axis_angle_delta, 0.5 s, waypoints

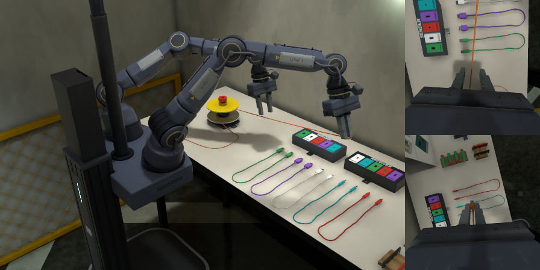R 435 -649 1067, -7 -37 -93, -98 18 0, 10. L 510 -233 972, -6 -28 -96, -98 18 0, 34. Base. Camera -629 -1297 1777, 52 69 -51, 77 -63 -5

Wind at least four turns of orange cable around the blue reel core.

right position: 0.0 0.0 0.0; rotation: -0.99 0.12 -0.03 0.1; gripper: 0.0
left position: -0.3 -0.9 -2.8
base: 0.0 0.0 0.0
